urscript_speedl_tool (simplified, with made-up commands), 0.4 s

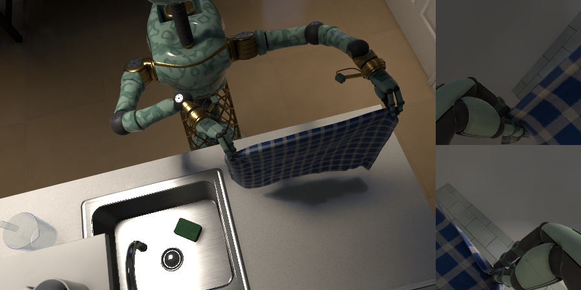R -66 898 382, 48 62 -62, 37 -79 -49, 0, tips 12 33 105, 18 42 105, 2 40 105. L 362 895 475, 32 61 -72, -25 79 56, 0, tips 13 -34 106, 19 -43 106, 3 -37 105. Camera 2182, -10 91 41, 99 11 0

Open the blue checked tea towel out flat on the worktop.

right: speedl(in_tool([-0.004, 0.006, 0.002, 0.00, 0.00, 0.00]), a=5)
right: rq_move(254)
right: set_thumb([0.000, 0.000, 0.000])
right: set_index([0.000, 0.000, 0.000])
right: set_middle([0.000, 0.000, 0.000])
left: speedl(in_tool([0.002, -0.001, 0.001, 0.00, 0.00, 0.00]), a=5)
left: rq_move(255)
left: set_thumb([0.000, 0.000, 0.000])
left: set_index([0.000, 0.000, 0.000])
left: set_middle([0.000, 0.000, 0.000])
